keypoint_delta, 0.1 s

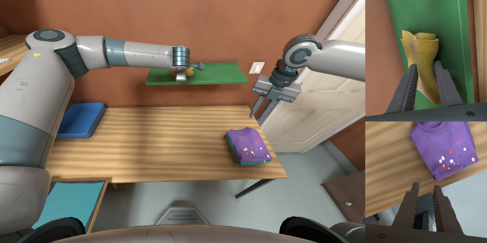R 319 384 364, 0 100 0, 86 0 -51, 25. L -3 333 664, 3 59 81, -1 81 -59, 30. Base. Head 0 49. Camera 756, 0 75 66, 100 0 0

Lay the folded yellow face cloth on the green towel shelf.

R500500500 L500497497498503496499505498 B500500500 E499500
